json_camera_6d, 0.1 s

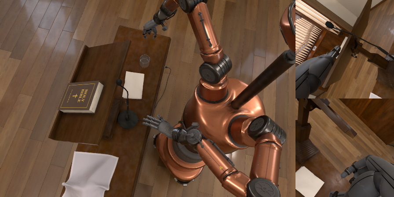R 13 -349 1424, 7 58 81, -99 -7 14, 19, tips 12 17 105, 13 61 105, 5 37 62, -8 34 56. L 55 146 1154, -33 30 90, 79 61 8, 26, tips 47 -87 62, 23 -122 80, 3 -129 86, -15 -121 81. Camera 2467, 7 -37 -93
{"right": {"position": [0.013, -0.349, 1.424], "rotation": [-0.140, 0.814, -0.564, -0.988, -0.074, 0.139], "gripper": 0.019, "thumb": [0.012, 0.017, 0.105], "index": [0.013, 0.061, 0.105], "middle": [0.005, 0.037, 0.062], "ring": [-0.008, 0.034, 0.056]}, "left": {"position": [0.055, 0.146, 1.154], "rotation": [0.519, -0.734, 0.437, 0.790, 0.608, 0.082], "gripper": 0.026, "thumb": [0.047, -0.087, 0.062], "index": [0.023, -0.122, 0.080], "middle": [0.003, -0.129, 0.086], "ring": [-0.015, -0.121, 0.081]}}

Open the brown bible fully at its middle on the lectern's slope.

{"right": {"position": [0.014, -0.354, 1.411], "rotation": [-0.140, 0.814, -0.564, -0.988, -0.074, 0.139], "gripper": 0.020, "thumb": [0.012, 0.017, 0.105], "index": [0.013, 0.062, 0.105], "middle": [0.005, 0.037, 0.062], "ring": [-0.008, 0.034, 0.055]}, "left": {"position": [0.057, 0.141, 1.141], "rotation": [0.519, -0.735, 0.437, 0.790, 0.607, 0.082], "gripper": 0.026, "thumb": [0.046, -0.087, 0.063], "index": [0.023, -0.122, 0.080], "middle": [0.003, -0.129, 0.086], "ring": [-0.015, -0.122, 0.081]}}
